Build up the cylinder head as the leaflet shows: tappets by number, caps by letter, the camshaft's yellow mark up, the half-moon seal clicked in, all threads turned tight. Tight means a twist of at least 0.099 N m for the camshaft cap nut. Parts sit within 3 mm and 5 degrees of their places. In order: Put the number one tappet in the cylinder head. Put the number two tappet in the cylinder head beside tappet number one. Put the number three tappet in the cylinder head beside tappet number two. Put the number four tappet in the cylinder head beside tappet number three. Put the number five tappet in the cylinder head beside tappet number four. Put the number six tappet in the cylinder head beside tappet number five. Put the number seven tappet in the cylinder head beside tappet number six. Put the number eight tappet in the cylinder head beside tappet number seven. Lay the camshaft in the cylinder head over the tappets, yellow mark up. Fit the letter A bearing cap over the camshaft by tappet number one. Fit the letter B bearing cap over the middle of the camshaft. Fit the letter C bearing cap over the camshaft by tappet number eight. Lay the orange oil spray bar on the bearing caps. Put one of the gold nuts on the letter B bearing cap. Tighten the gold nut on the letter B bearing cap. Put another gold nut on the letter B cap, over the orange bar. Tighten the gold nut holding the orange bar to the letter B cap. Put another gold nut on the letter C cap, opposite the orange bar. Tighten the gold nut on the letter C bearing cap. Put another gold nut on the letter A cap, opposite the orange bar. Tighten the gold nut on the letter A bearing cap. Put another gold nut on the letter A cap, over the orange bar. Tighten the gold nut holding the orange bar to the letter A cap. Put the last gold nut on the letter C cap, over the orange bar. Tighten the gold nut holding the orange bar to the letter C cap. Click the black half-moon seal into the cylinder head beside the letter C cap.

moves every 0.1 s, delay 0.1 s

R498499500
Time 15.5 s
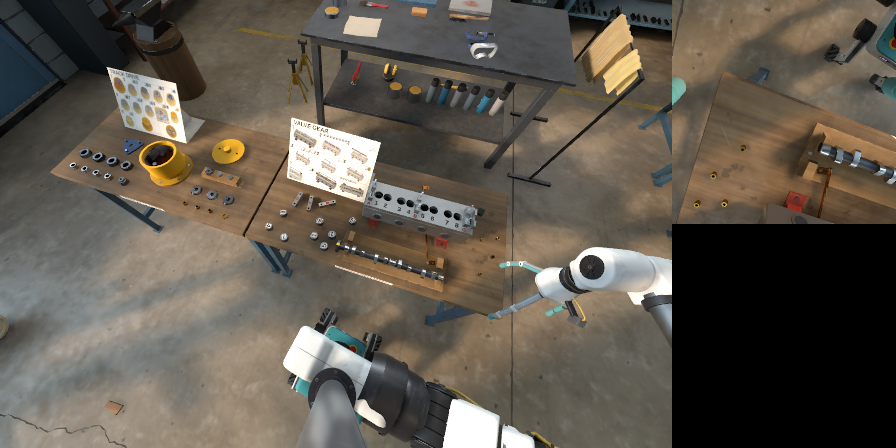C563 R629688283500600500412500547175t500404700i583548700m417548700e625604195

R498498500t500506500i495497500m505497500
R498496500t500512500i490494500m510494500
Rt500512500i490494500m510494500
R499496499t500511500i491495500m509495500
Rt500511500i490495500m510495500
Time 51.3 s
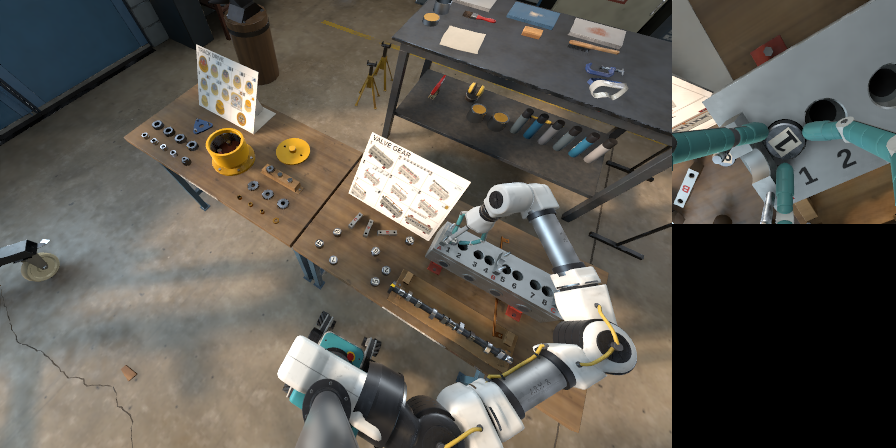C563 R609712340494600504494503400034t500478699i520513699m479513699e631645251

R482446495t500498500i501500500
R464451489t500497501
R445467482499501499500i501499501
R432493477499501498500
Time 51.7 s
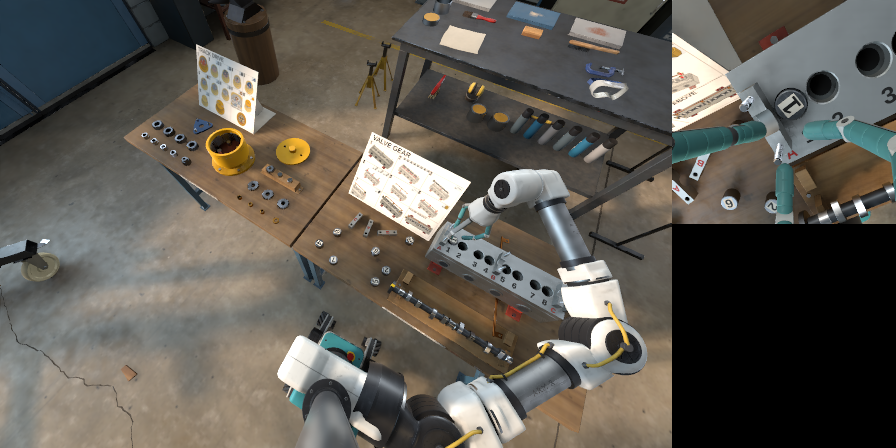C563 R603697339495600503493503400037t500476699i521513699m479513699e630639252

R426514476498500498500
R427531477498500498500m499500501e495507513
R430542477498500498500i501500500
R434548478
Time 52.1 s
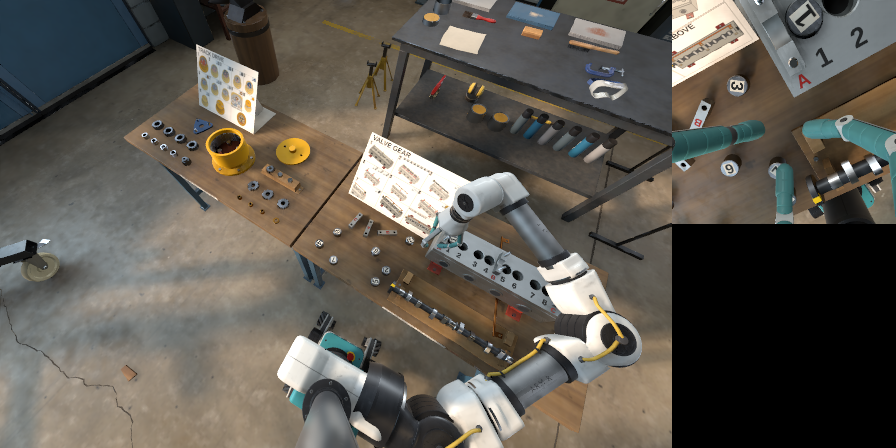C563 R580701332498600502493502400037t500475700i521512700m478513699e628638255

R436551478498500499500
R438552479499500499500
R440551480499500499500
R452548484
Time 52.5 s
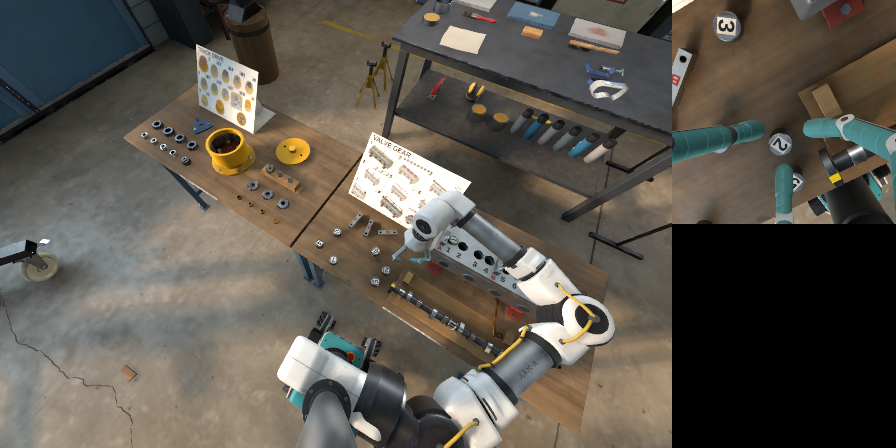C563 R560718325500600500493500400038t500475700i522512700m478513700e625643263

R467543489
R483532493
hold
R497506498500500500500
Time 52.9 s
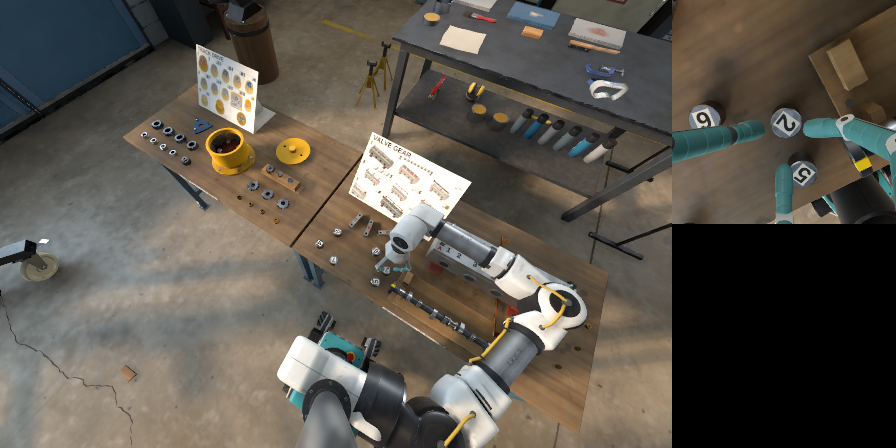C563 R550731321501600500493500400038t500475700i522512700m478513700e621650270

R498501499
hold
hold
hold
R500507500t500499500
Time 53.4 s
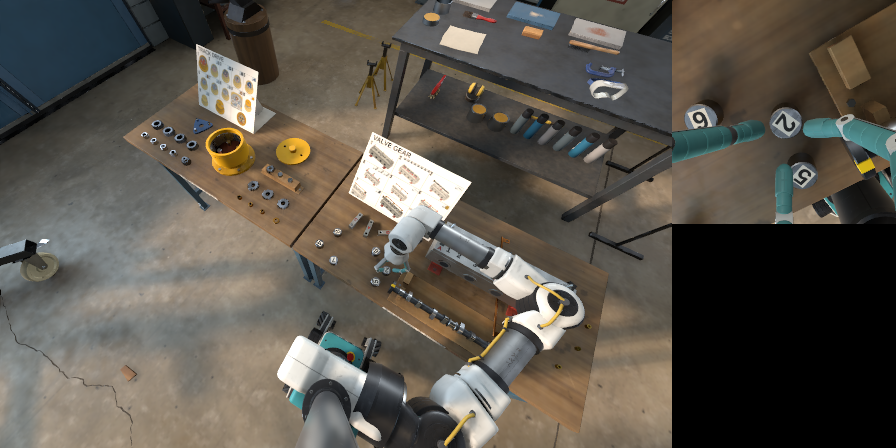C563 R550732321501600500493500400038t500475700i522512700m478513700e621651270

R500516500t500494500i505503500m495503500e502506498
R501525500
R501528499
R500526499500500501500
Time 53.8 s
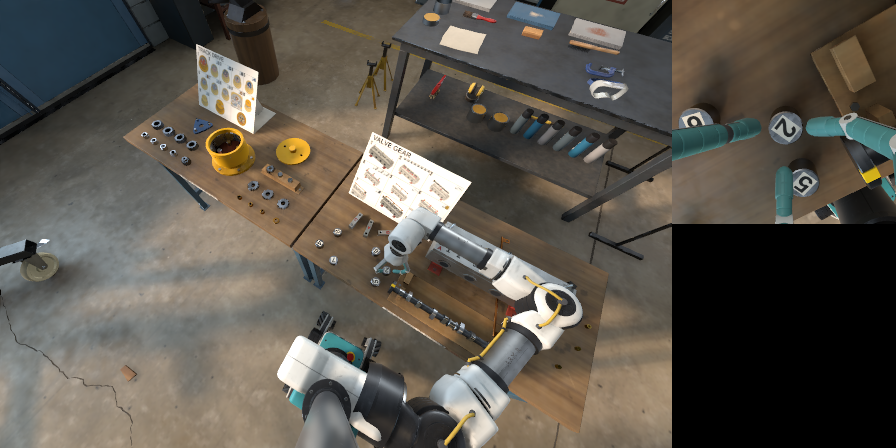C563 R550737321501600500493500400047t500470700i526515700m474515700e621652270

R500522499
R499514500
R499507500
hold
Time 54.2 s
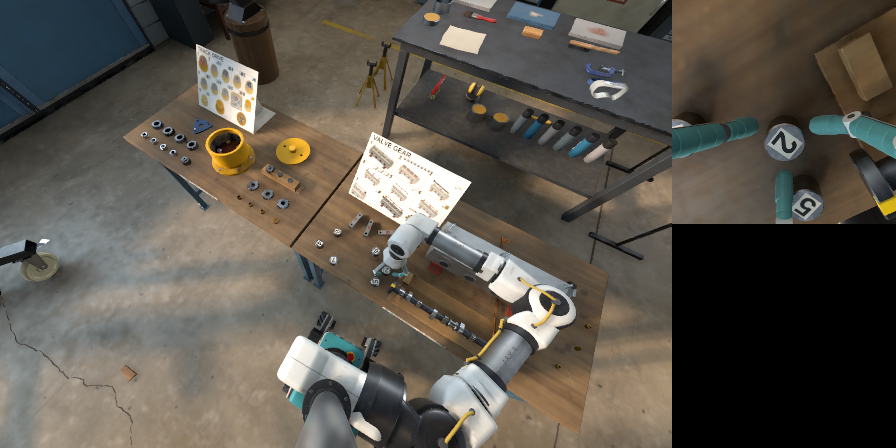C563 R550744321500600500493499400050t500469700i527515700m473516700e621657270

hold
hold
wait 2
Rt500505500i495497500m505497500
hold
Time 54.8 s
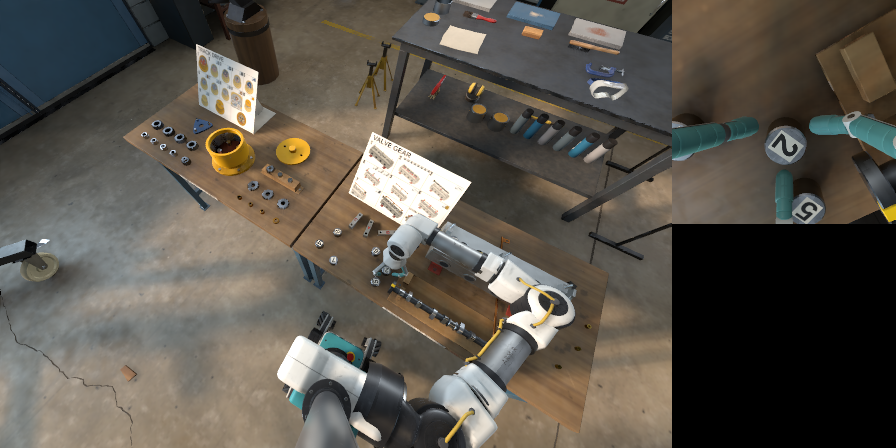C563 R550745321500600500493500400050t500469700i527515700m473516700e621657270

Rt500505500i495497500m505497500
Rt500505500i495497500m505497500
Rt500505500i495497500m505497500
Rt500505500i495497500m505497500
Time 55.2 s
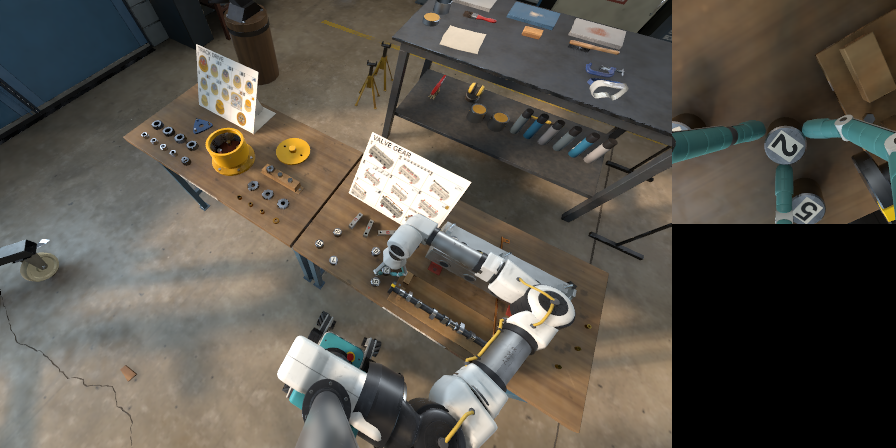C563 R550745321500600500493500400034t500476700i521512700m480512700e621657270

Rt500501500i499500500m501499500
Rt500510497i486493495m514492495
Rt500520493i473485489m526485489
Rt500528489i464479483m536479483
R499491499m535480483
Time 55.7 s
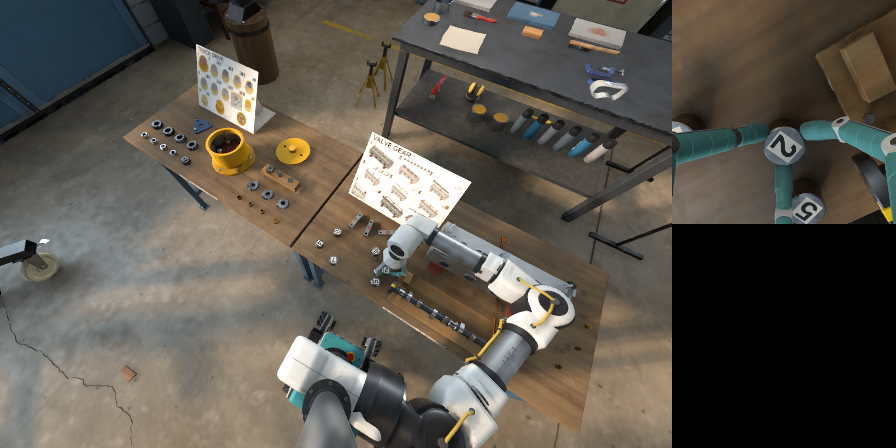C563 R550745321500600500493500400029t500480699i519511700m481511700e621657270

R499478499
R503460501t500524491m535479483
R511444503
R524434505
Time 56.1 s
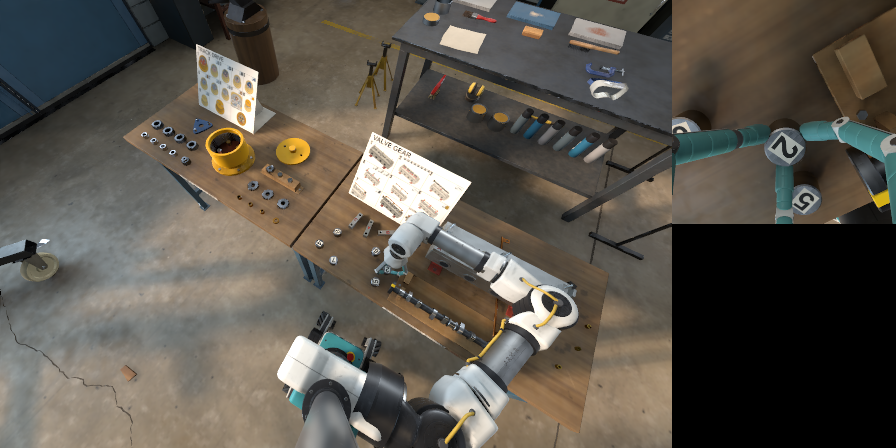C563 R550740321500600500493500400028t500481698i518511699m482511699e621654269

R538432508e515466474
R549433510
R555434512
R558436512i465480483m536480483
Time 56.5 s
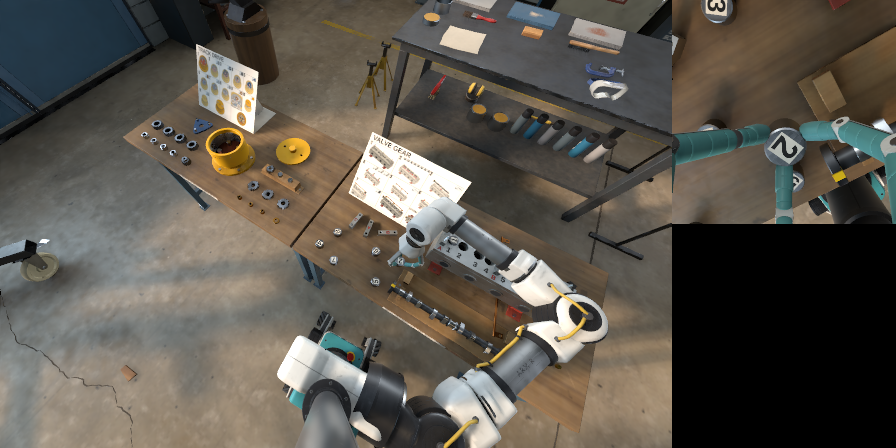C563 R561719323499600500493500400028t500481698i518511699m482511699e626644263

R560438512
R563442513500499499500
R566448514
R571460515
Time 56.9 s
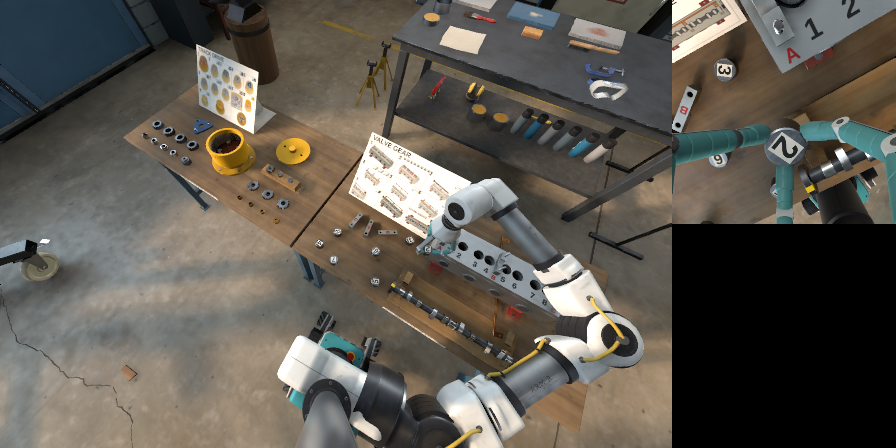C563 R578702327499600500493500400028t500481698i518511699m482511699e629637254

R576475516
R573498515
R563524512
R544543509e506517492
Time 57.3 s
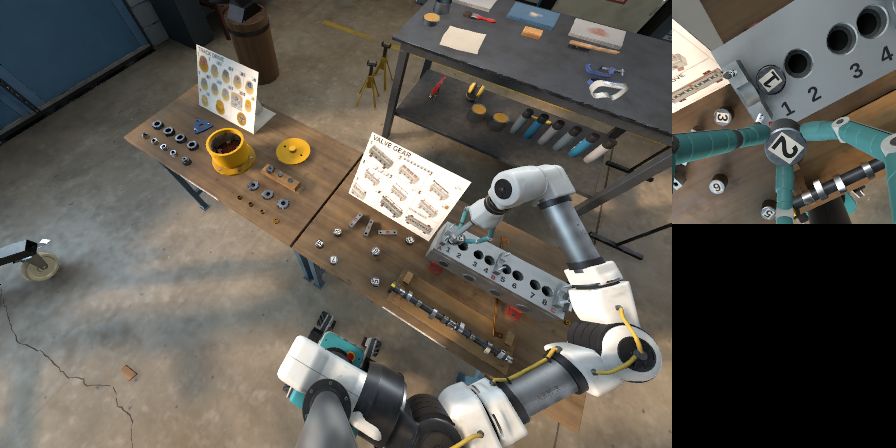C563 R605690332499600500494500400028t500481698i518511699m482511699e630635249

R525549505e505519496
R510540502
R501523500
hold
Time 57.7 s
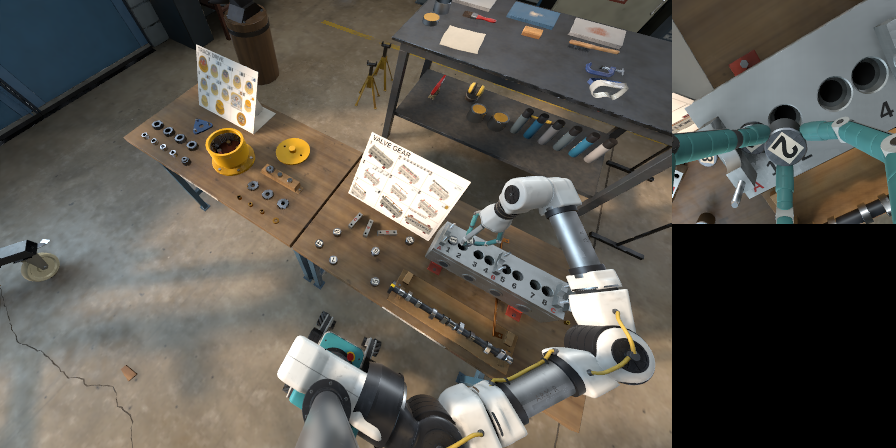C563 R616704334500600499494499400028t500481698i518511699m482511699e631640248

R498501499
Rt500523492i464480483m536481483
hold
hold
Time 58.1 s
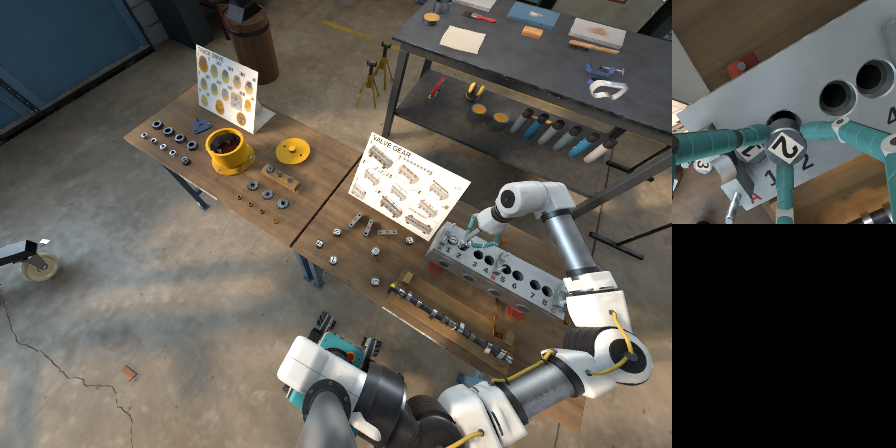C563 R617707334500600500494500400028t500481698i518511699m482511699e632641247

R499501500
R499503500
R500505501500501500500
R500506501
R499506501
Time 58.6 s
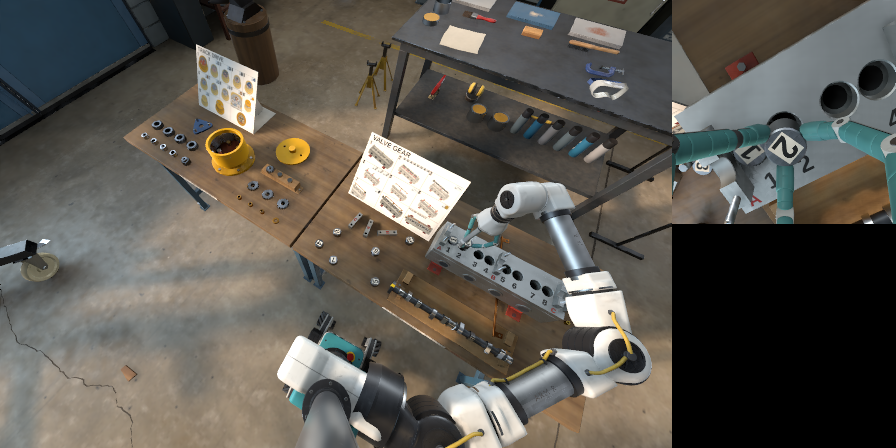C563 R617708335500600500493500400028t500481698i518511699m482511699e632641247

R499506500i463481482
R499505500
R499505499
R499505499
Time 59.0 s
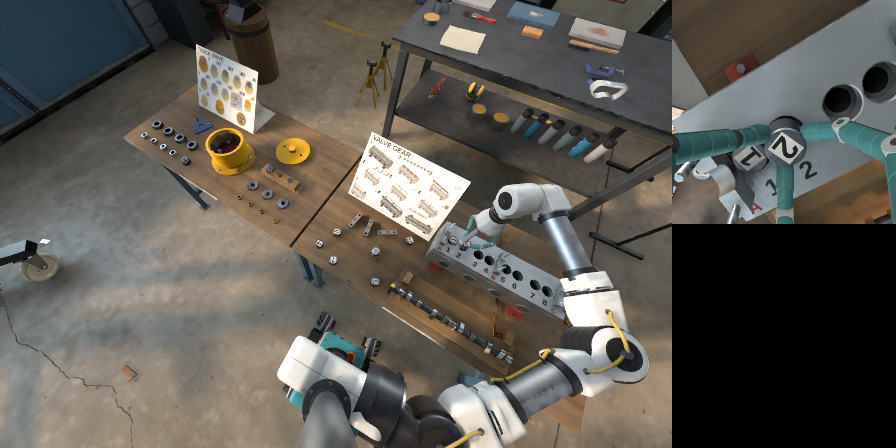C563 R617710335500600500493500400028t500481698i518511699m482511699e632642248

R498505499i464481483
R498505499
R498505500
R499505500
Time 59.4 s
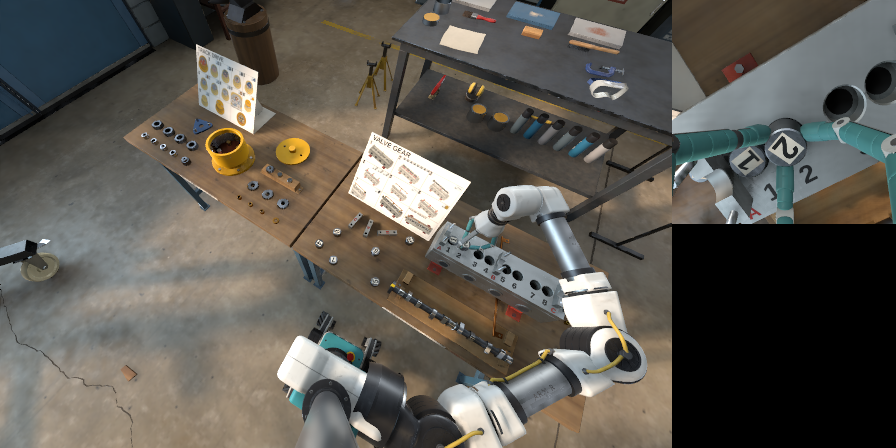C563 R617712335500600500493500400028t500482698i518511699m482512699e632643248

hold
R499500500
hold
hold
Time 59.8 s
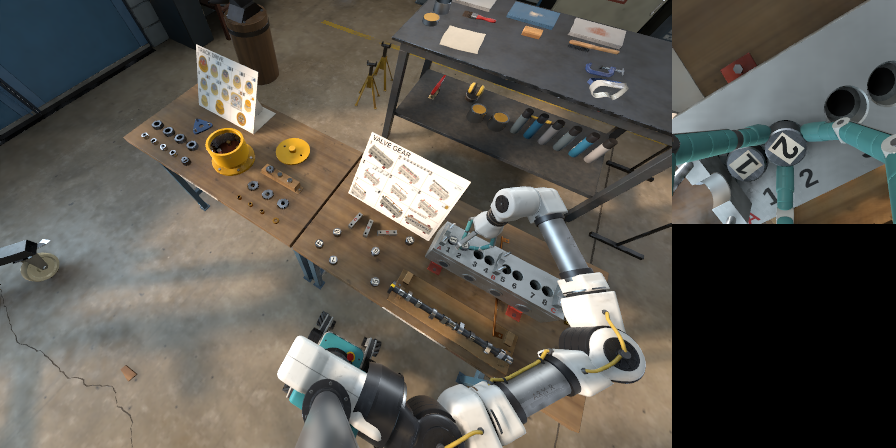C563 R617713335500600500493500400028t500482698i518511699m482512699e632644248

hold
Rt500515495i474486489m527486489
Rt500504499i492496498m508496498
Rt500499500i501500500m499500500
Rt500499500i501501500m499500500
Rt500498500i501500500m499501500
Rt500498500i501500500m499500500
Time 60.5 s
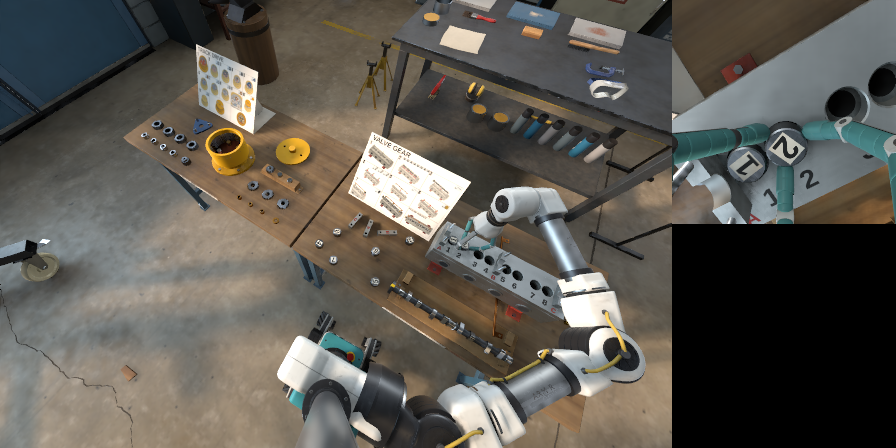C563 R617714335500600500493500400033t500480698i520513700m480513700e632644248

R498495499
R498483499t500500499
R496467500500499500500t500499500i501501500m499500500
R488448504500495500500t500498501i501500500
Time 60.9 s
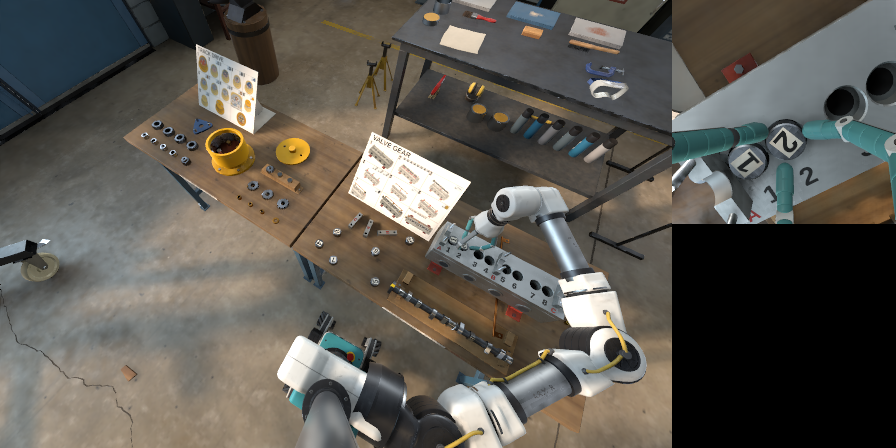C563 R617711335500600500493500400034t500478698i521513700m479513700e632644247

R475438510500488500500t500497502
R454446519500478499500
R438465527500469499500
R428495531500460499500e475493544
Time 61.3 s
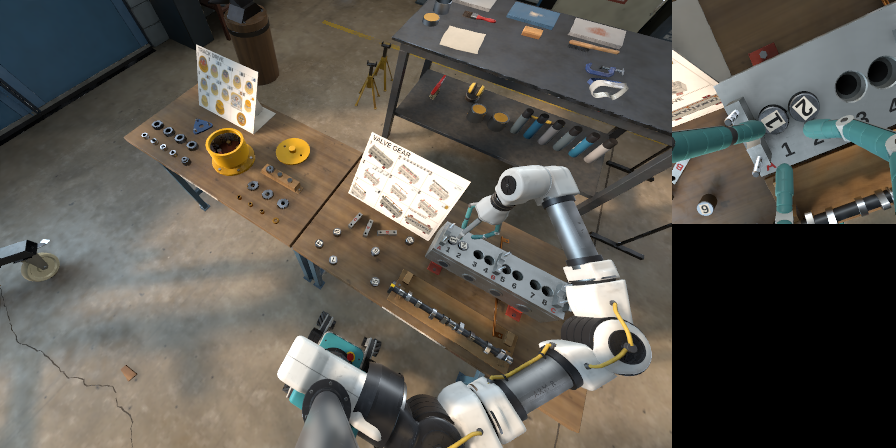C563 R609694339500600500508500400038t500475700i522513700m478513700e629637252

R429523531500455500500
R439549526500453500500
R451566521500455500500t500499500
R462575516500459500500
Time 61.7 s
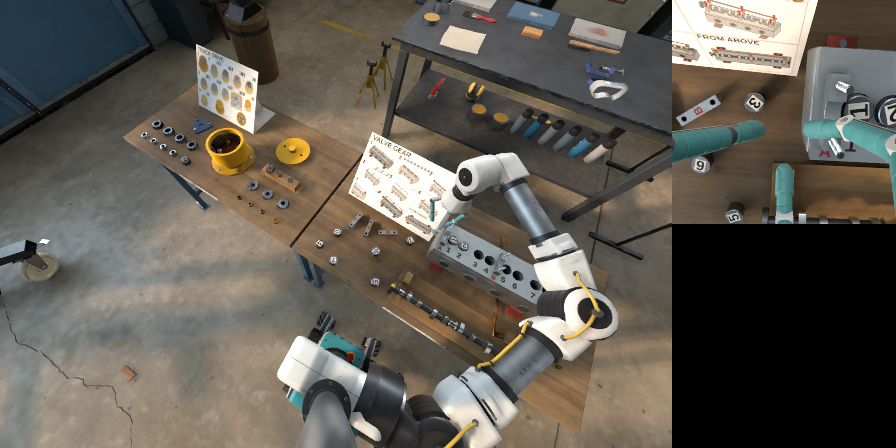C563 R588702349501600500554500416038t500475700i522513700m478513700e622636266

R470576512500466500500
R478568508500476501500
R486555504501486501500
R493534502
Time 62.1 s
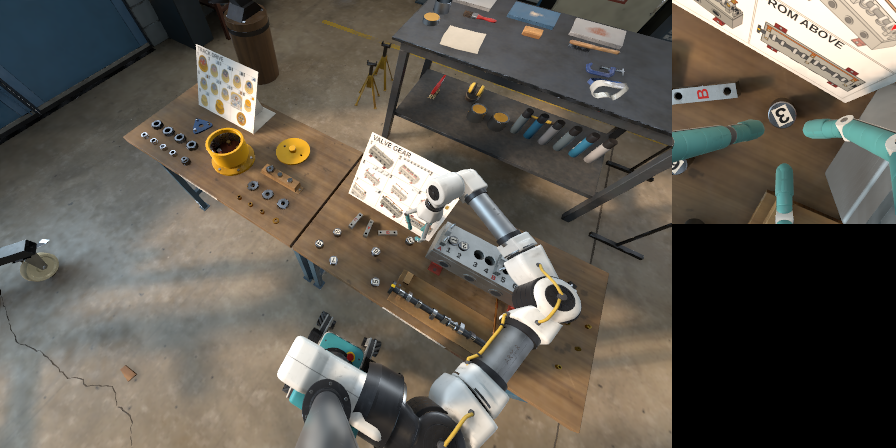C563 R579726353501600499581499441038t500474700i522513700m478513700e618648273

R496516500501498500500
hold
hold
hold
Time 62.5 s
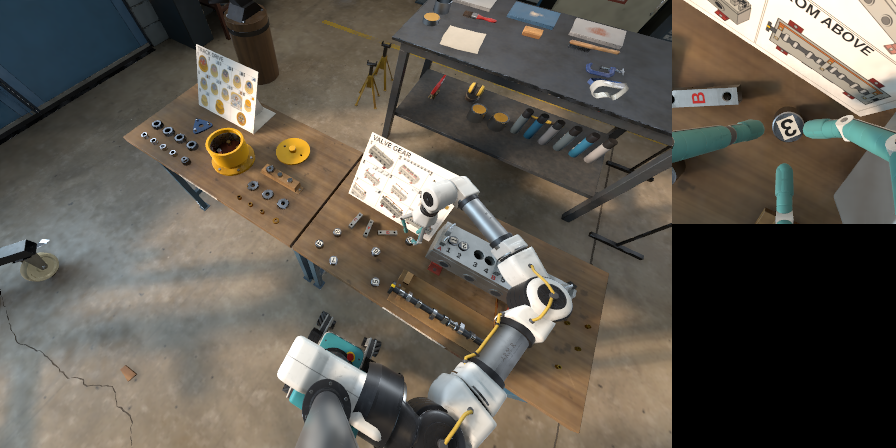C563 R577732353500600500583500444038t500474700i522513700m478513700e617653274

R499500499
R500507499t500495500i505503500m495502500
R501516498t500494500
R502524498
R502528498
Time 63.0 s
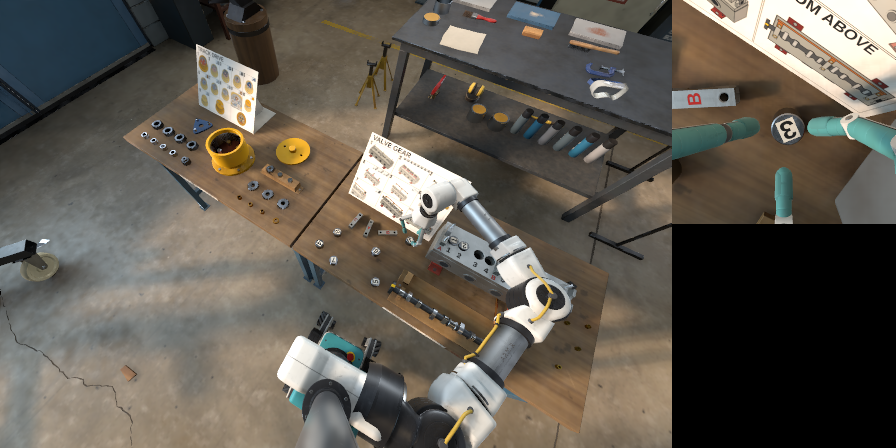C563 R578735353500600500583500444048t500469700i526515700m474515700e617654274

R501526499500500500500
R500522499
R499514499
hold
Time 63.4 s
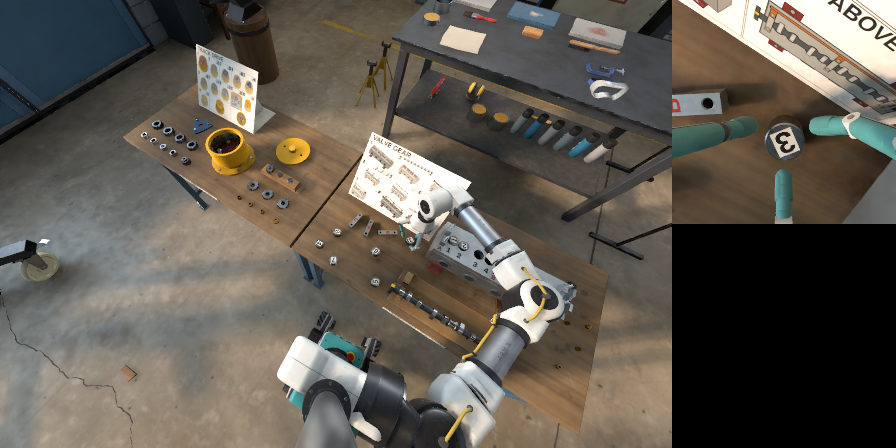C563 R578744353500600500583500444049t500468700i527516700m473515700e617658274

hold
hold
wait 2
Rt500503500i497498500m504498500
Rt500505500i495497500m506497500
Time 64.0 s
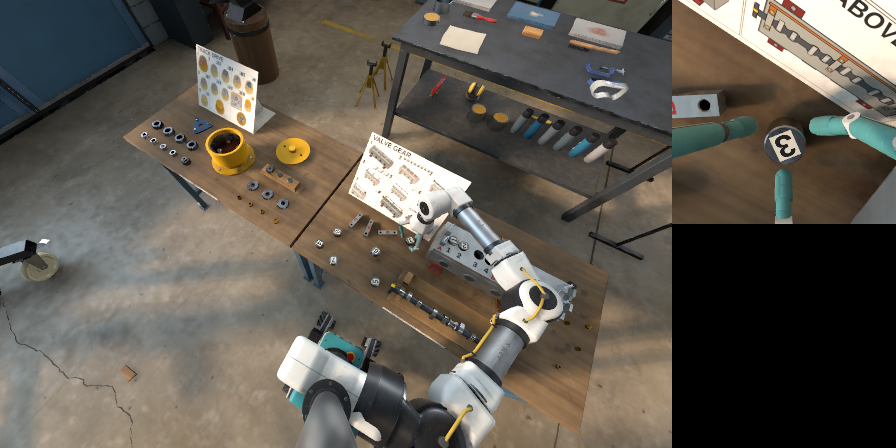C563 R578745353500600500583500444049t500468700i527516700m473515700e617659274

Rt500505500
Rt500505500i495497500m506497500
Rt500505500i495497500m506497500
Rt500505500i495497500m506497500
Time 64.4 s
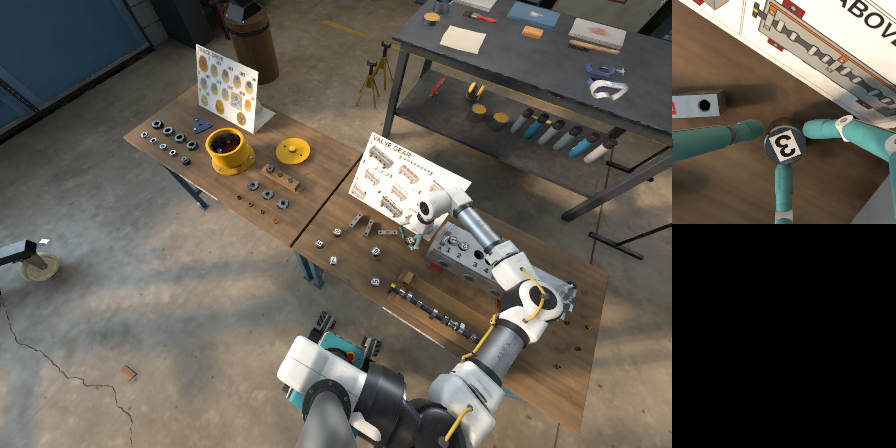C563 R579745353500600500583500444035t500475700i521512700m480512700e617659274

Rt500505500i499499499m501499499
Rt500502500i496498499m504498499
Rt500511496i484491494m517490493
Rt500521492i471483488m530483487
R499497500t500527489i463479483m537479482
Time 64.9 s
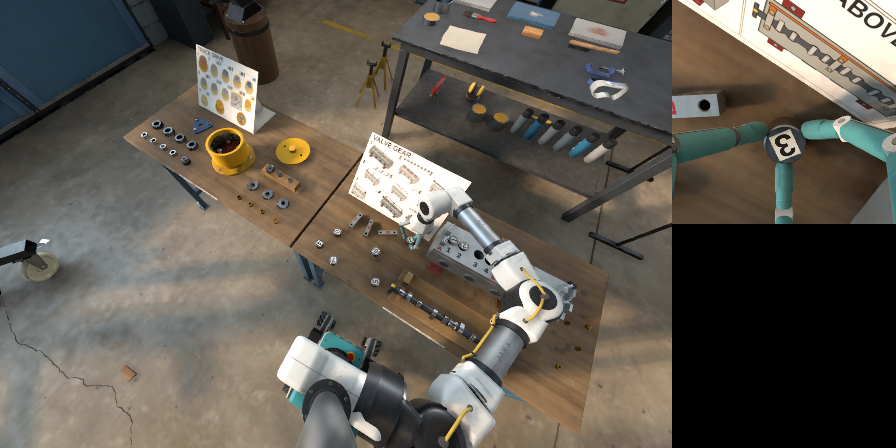C563 R579745353500600500583500444031t500478700i520511700m482511700e617659274

R499485500
R500469499t500525491i463480483
R503447497
R507431495
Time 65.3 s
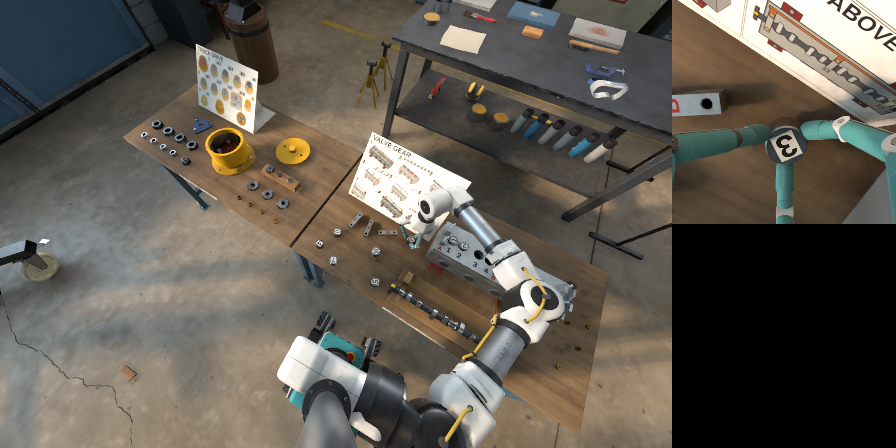C563 R579742352500600500583500444028t500481698i519511700m483511699e618658273

R511419493e507461490
R514414491e506458489
R518412490
R524415487
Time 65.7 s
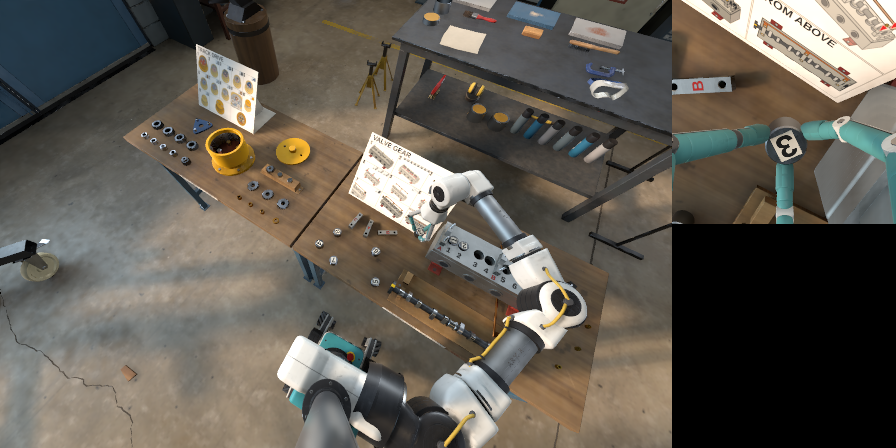C563 R581722351500600500583500444028t500481698i519511700m483511699e620646270

R535422482
R546432475
R559452468t500524492i462480483
R569471463
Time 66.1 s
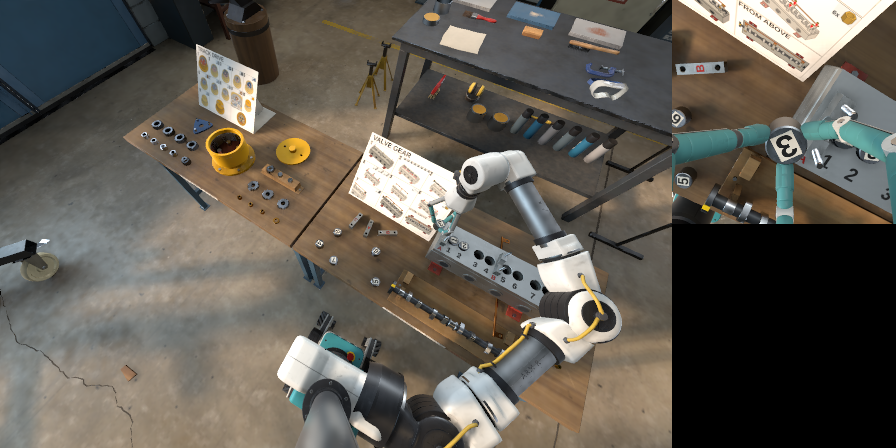C563 R593693346500600501583500444028t500481698i519511700m483511699e623635263

R575492460499500500500
R576508461
R565528465e520515457
R551545472
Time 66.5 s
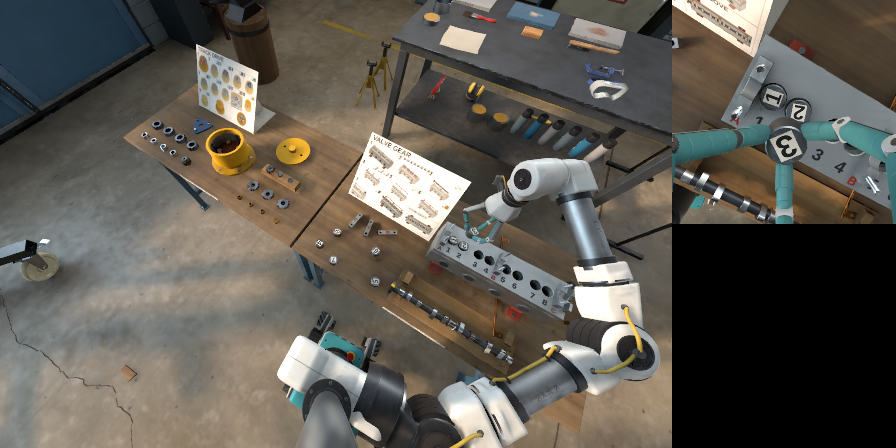C563 R613686335500600500583501444028t500481698i519511700m483510699e631635248

R531553482i463481483m537480483
R515550491
R504534497
hold
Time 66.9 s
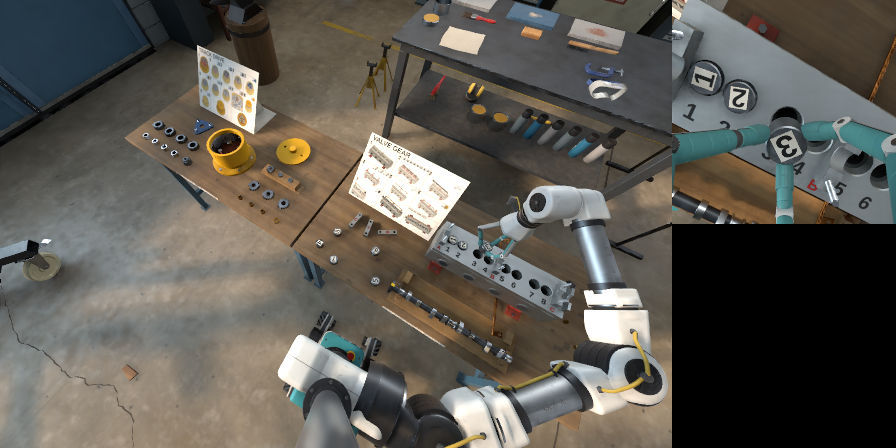C563 R629703327499600500583500444028t500481698i519511700m483511700e635642240

R498504499
hold
hold
hold
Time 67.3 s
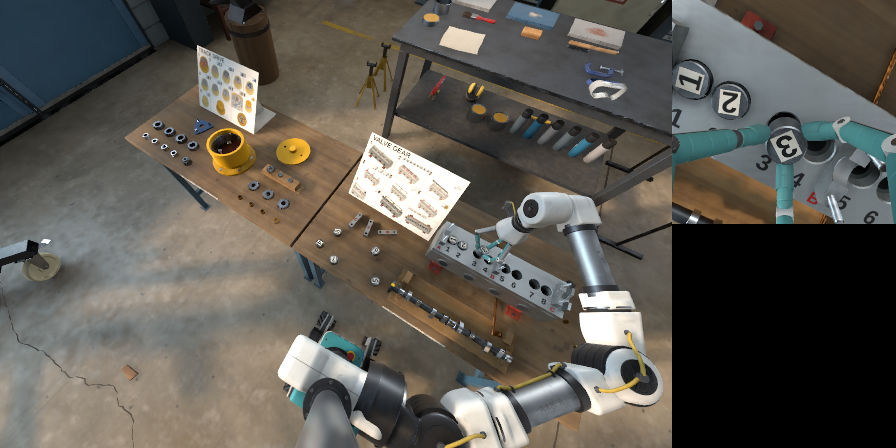C563 R629708327500600500583500444028t500481698i519511700m483511700e635644239

R498501499
R498503499
R497505499t500523492i462481483m537481483
R497506500
R498506500
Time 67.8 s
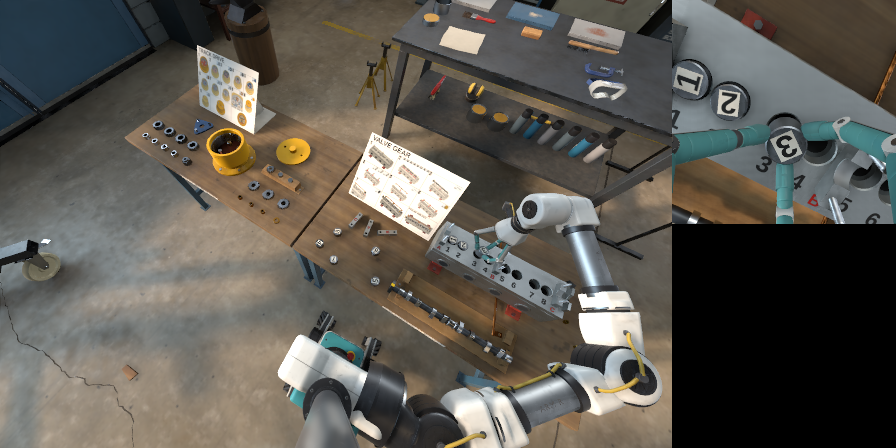C563 R629709327500600500583500444028t500481698i519511700m483511700e635645239

R498505500
R499505499
R498505499
R498505499
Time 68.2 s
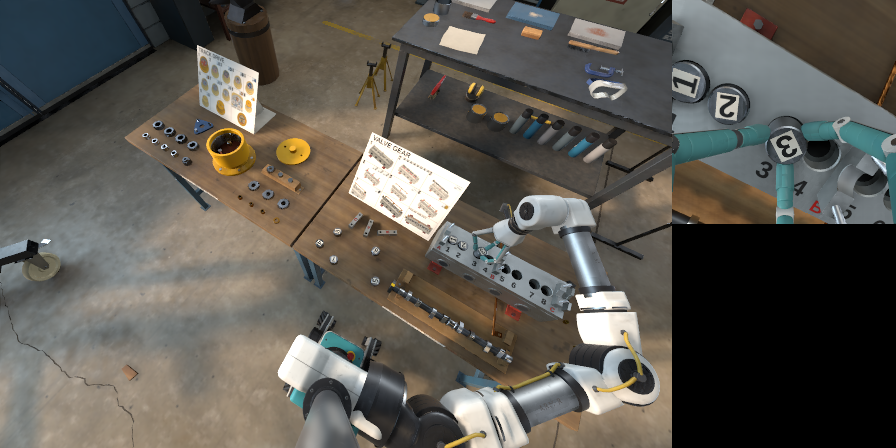C563 R629712327500600500583500444028t500481698i519511700m483511700e635646239

R498505499
R499505500
R499506500
hold
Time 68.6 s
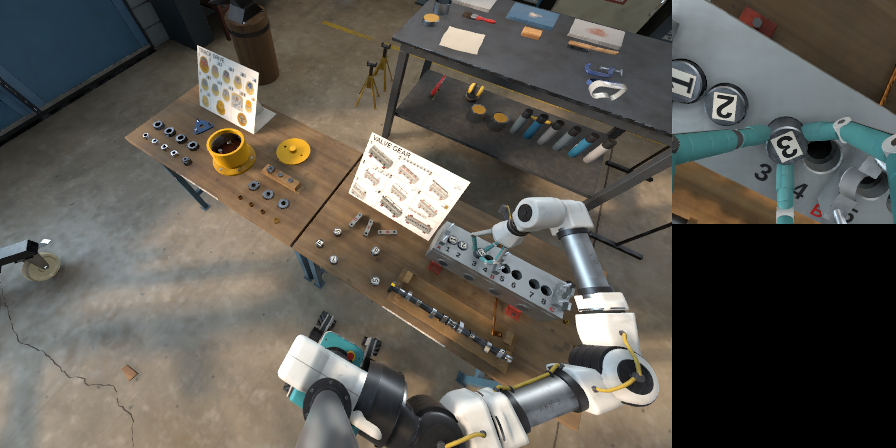C563 R629713327500600500583500444028t500481698i519512700m483511700e636646239

R498500500
hold
Rt500522493i462482483m538482483
hold
Rt500519494i467484486m533484486
Rt500508498i486493496m514493496
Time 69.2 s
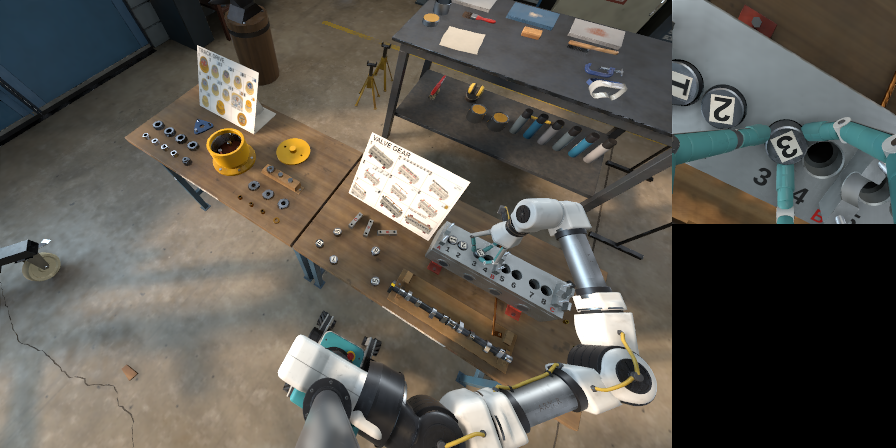C563 R629715327500600500583500444028t500481698i519512700m483511700e636647239

Rt500499500i500500501m499500500
Rt500499500i501500500
Rt500498500i501500500m499500500
Rt500498500i501501499m499500500
hold
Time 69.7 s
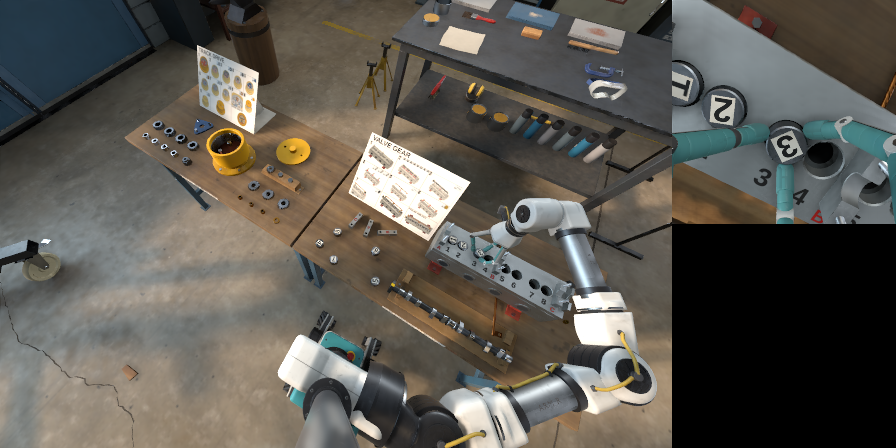C563 R629715327500600500583500444033t500479698i521513700m480513700e636647239

Rm499501499
R499498499i501500500
R498487499t500499501m498501500
R498473499t500498501i501499500
R490453501t500498501m499500500
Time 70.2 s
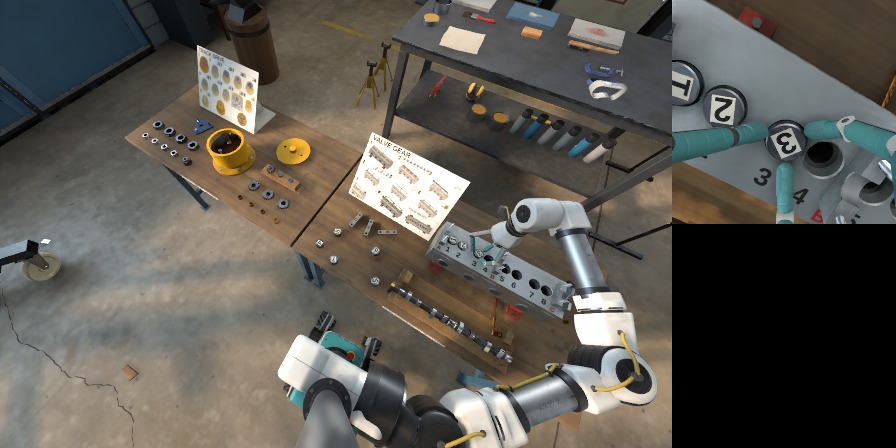C563 R629714327500600500583500444036t500478698i522514700m479513699e636647239

R479440502
R458445506t500499500m500499500
R437460509t500499500
R421484511e489488527
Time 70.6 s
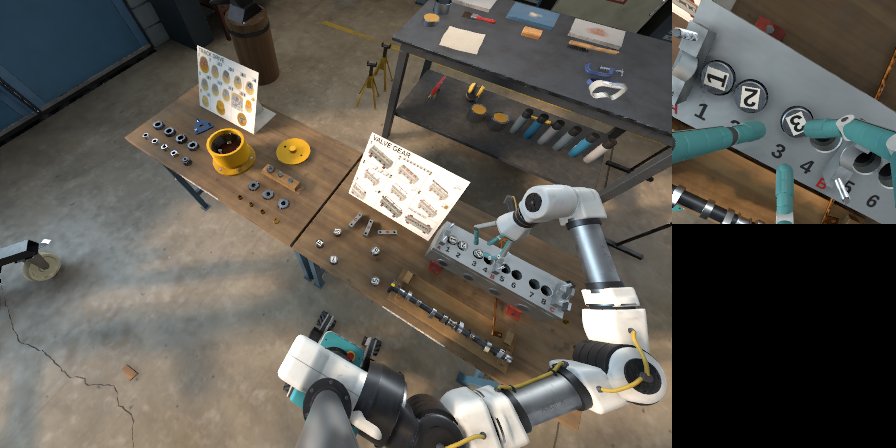C563 R624698328500600500583500444038t500476699i522513700m478513700e634641241

R414500513
R412512513500500500500
R412516513
R412519513
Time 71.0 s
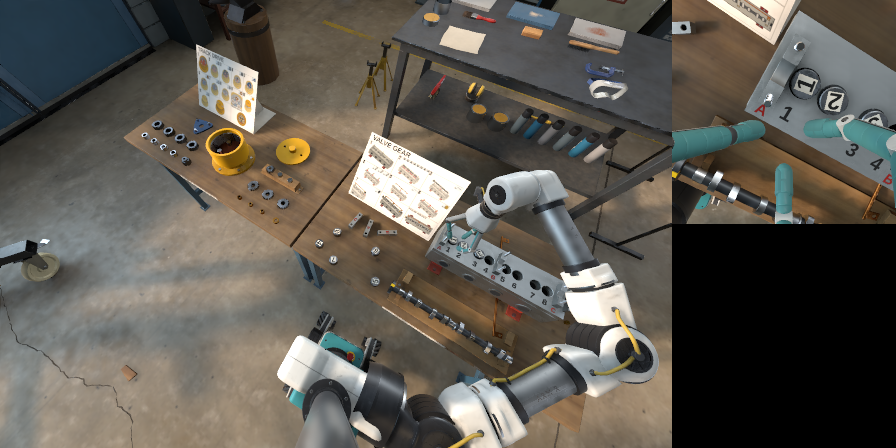C563 R598694332500600500583500444038t500475699i522513700m478513700e630636251

R412521512
R412522513e470505548
R412524512e466506549
R412524513e462507549
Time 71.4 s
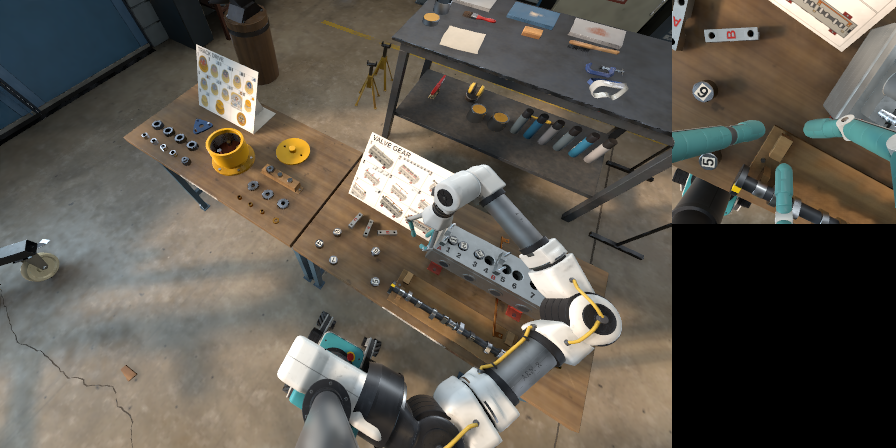C563 R570701336501600500583500444038t500475699i522513700m478513700e622638266

R413524512e457508549
R413524513
R413524512
R413525512
